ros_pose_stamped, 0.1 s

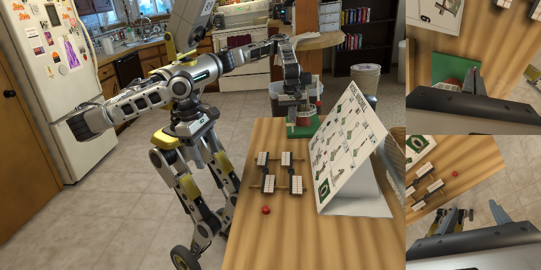R 423 -299 231, 15 9 -98, 21 -98 -5, 70. L 355 273 92, 2 -2 -100, -85 -53 0, 2. Base. Camera 934 -745 624, -68 59 -43, 70 70 -16
right_pose: {position: {x: 0.4228, y: -0.2987, z: 0.2311}, orientation: {x: -0.991, y: -0.105, z: -0.081, w: 0.035}}
right_gripper: {position: 0.0701}
left_pose: {position: {x: 0.3553, y: 0.2732, z: 0.0915}, orientation: {x: 0.875, y: -0.484, z: 0.012, w: 0.004}}
left_gripper: {position: 0.0016}
base: {forward: 0.0000, left: 0.0000, turn_left: 0.000}

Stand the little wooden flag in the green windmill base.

left_pose: {position: {x: 0.3551, y: 0.2734, z: 0.0894}, orientation: {x: 0.875, y: -0.483, z: 0.013, w: 0.004}}
left_gripper: {position: 0.0003}
